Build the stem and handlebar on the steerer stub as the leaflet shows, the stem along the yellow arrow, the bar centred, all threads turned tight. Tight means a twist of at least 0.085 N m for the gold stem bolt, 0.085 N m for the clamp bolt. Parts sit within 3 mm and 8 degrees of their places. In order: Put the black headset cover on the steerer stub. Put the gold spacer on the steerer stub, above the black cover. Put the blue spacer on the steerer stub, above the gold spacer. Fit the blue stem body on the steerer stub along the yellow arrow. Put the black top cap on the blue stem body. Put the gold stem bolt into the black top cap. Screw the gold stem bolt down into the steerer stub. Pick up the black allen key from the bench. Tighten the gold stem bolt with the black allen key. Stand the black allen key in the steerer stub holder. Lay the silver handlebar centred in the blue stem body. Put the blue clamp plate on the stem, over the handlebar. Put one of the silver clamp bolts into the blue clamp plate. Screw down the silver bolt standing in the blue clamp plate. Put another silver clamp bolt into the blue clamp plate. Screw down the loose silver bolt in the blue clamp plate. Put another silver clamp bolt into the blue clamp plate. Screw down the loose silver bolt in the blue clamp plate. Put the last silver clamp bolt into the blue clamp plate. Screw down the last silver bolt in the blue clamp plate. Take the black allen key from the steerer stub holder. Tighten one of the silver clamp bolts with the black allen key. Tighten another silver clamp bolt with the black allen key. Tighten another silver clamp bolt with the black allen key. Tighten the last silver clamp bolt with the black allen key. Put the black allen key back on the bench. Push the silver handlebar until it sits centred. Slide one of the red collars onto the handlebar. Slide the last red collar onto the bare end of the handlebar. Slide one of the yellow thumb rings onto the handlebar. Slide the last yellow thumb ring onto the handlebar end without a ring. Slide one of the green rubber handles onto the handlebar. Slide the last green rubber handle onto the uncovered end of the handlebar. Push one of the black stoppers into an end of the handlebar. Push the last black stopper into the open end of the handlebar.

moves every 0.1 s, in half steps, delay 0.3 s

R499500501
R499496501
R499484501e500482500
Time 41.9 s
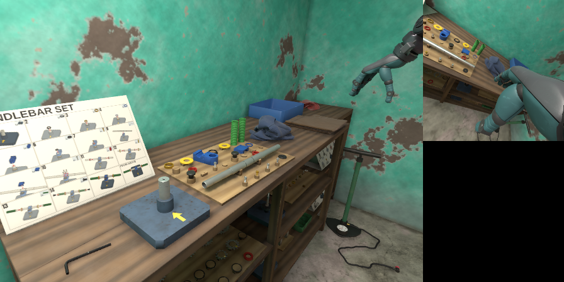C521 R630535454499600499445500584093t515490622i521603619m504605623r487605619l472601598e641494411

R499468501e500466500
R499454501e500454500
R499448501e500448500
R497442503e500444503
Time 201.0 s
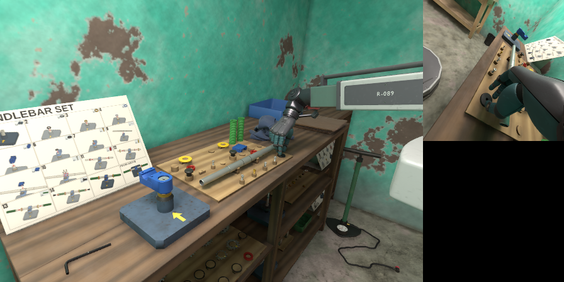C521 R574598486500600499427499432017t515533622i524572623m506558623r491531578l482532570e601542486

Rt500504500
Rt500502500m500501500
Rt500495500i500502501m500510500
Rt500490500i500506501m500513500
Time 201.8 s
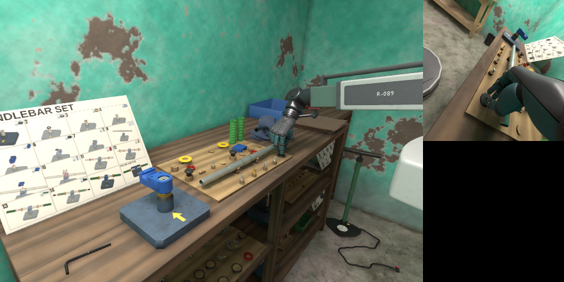C521 R574598486500600499427499432014t515533622i524563623m506562623r491531578l482532570e601542486

Rt500494500i500504499
hold
hold
hold
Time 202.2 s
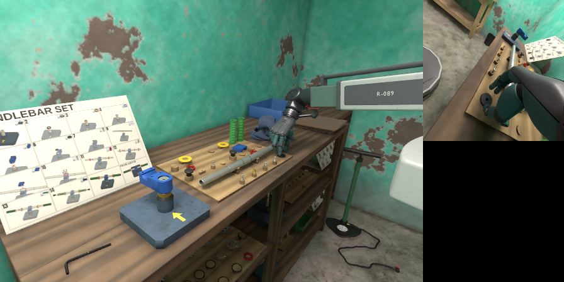C521 R574598486500600499427499432041t515520622i524577624m506575623r491531578l482532570e601542486

R500504503
R500510503
R500514500
R500516500
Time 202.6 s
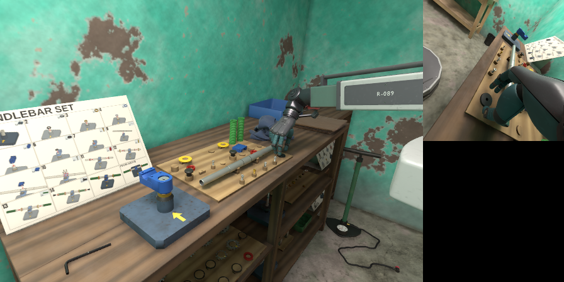C521 R574598486500600499427499432043t515519622i524577623m506576623r491531578l482532570e601542486

R500512503
hold
hold
R500500500t500504500i500498500m500497500
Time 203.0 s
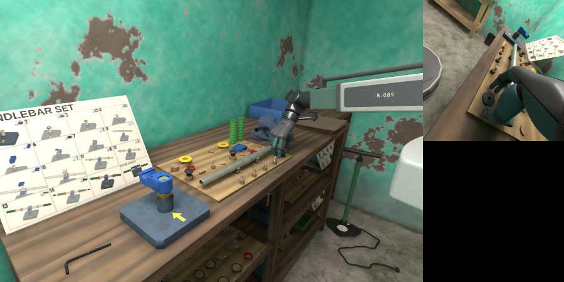C521 R574602486500600499427499432043t515519622i524577623m506576623r491531578l482532570e601545486

Rt500507500i500495500m500494500
Rm500494500
Rt500505500i500495500m500494500
Rt500504500i500496500m500494500
Rt500504500i500496500m500494500
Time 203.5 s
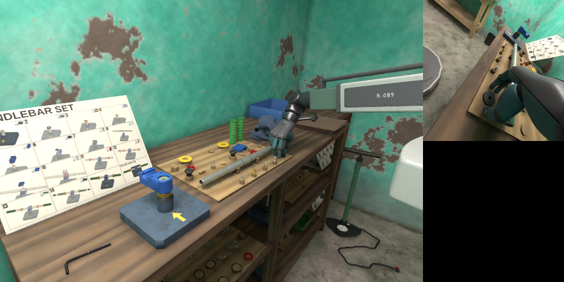C521 R574602486500600499427499432037t515522622i524575623m506574623r491531578l482532570e601545486

Rt500500499i500496500m500499499
Ri500495500
Rt500504499i500499500m500496499
Rt500510498i500499500m500494499r500499497l501500499
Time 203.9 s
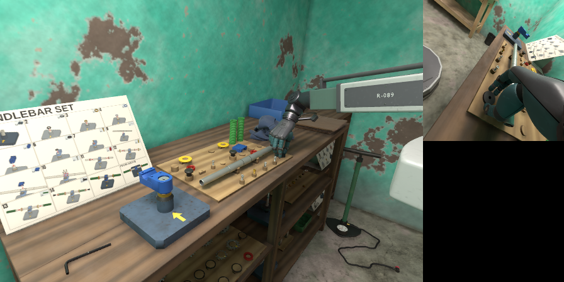C521 R574601486500600499427499432028t515526623i524569623m506568624r491531578l482532570e601545486

Rt500508499r500499496l501499497
Rm500496499l501499496
Rr500499496l501499497
Rr500499496l501500497
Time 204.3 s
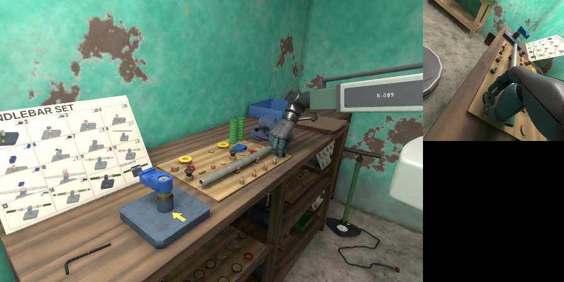C521 R574601486500600499427499432026t515526622i524568623m506566623r491531578l482532569e601545486

Rr500499496
R500500503
R500492503
R500486500
R500484500t500505499i499497499m500495499r500500498
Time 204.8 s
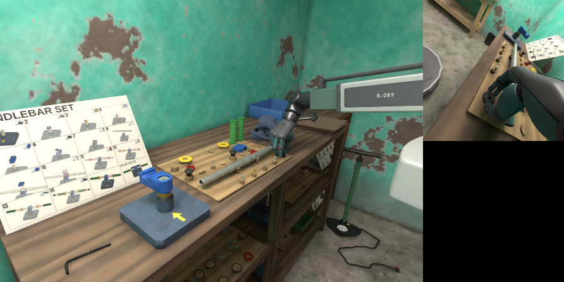C521 R574601486500600499427499432026t515526622i524568623m506566623r491530572l483531564e601545486

R501484501
R500490503t500502500r500500497l501500500
Rt500500501i500498501m500499501r500502506l499501507
Rt500502501m500497501
